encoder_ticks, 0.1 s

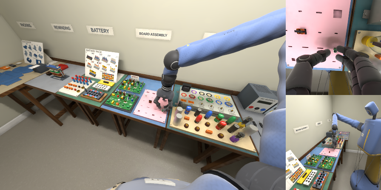R joints 120 42 -125 133 -66 7 -68, 566 -213 877, 0 0 -100, -45 -89 0, 15, tips 0 -20 176, 15 18 178, -15 18 178. Torso joints 603. Base. Head -7 43. Camera 137 -16 1424, 72 -9 -68, -12 -99 0
3413,2527,627,3556,1302,2127,1277,15,0,-20,176,15,18,178,-15,18,178,603,0,0,2048,1967,2537

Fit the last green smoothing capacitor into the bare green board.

3399,2527,624,3555,1306,2111,1275,16,0,-20,176,15,18,178,-15,18,178,603,0,0,2048,1968,2537
